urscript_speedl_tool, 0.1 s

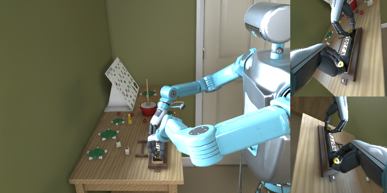R 23 680 1110, 0 100 0, -73 0 -68, 18, tips 15 30 124, 24 64 125, 6 63 125. L 9 680 949, 0 100 -1, 67 -1 -74, 18, tips 16 -30 124, 24 -63 125, 7 -63 125. Base. Camera 729, -3 38 92, 100 7 0

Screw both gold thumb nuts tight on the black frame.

speedl(in_tool([-0.004, 0.002, -0.001, 0.01, -0.01, 1.27]), a=5) # right
rq_move(245) # right
set_thumb([0.000, 0.000, 0.000]) # right
set_index([0.000, 0.000, 0.000]) # right
set_middle([0.000, 0.000, 0.000]) # right
speedl(in_tool([-0.002, 0.004, 0.002, 0.03, 0.01, 1.26]), a=5) # left
rq_move(246) # left
set_thumb([0.000, 0.000, 0.000]) # left
set_index([0.000, 0.000, 0.000]) # left
set_middle([0.000, 0.000, 0.000]) # left
set_base([0.000, 0.000, 0.00])
